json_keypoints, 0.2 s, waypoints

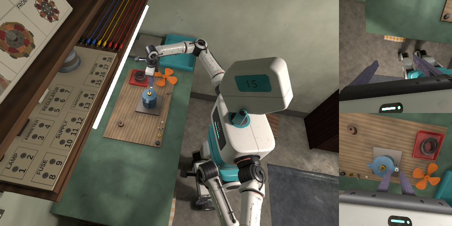R 452 -459 1031, 0 0 -100, -27 -96 0, 32. L 272 240 1080, 0 0 -100, 0 -100 0, 128. Base. Camera 484 462 2103, -10 -53 -84, -99 9 6
{"right": {"points": [451.0, -459.0, 1151.3, 458.4, -434.3, 1031.3, 444.6, -484.3, 1031.3]}, "left": {"points": [272.4, 240.2, 1200.2, 272.5, 166.2, 1080.2, 272.3, 314.2, 1080.2]}, "base": [0.0, 0.0, 0.000]}

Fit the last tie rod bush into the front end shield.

{"right": {"points": [435.0, -417.2, 1171.3, 442.2, -392.6, 1051.2, 428.4, -442.6, 1051.4]}, "left": {"points": [272.3, 239.4, 1199.7, 272.4, 165.4, 1079.7, 272.2, 313.4, 1079.7]}, "base": [0.2, 0.0, 0.000]}
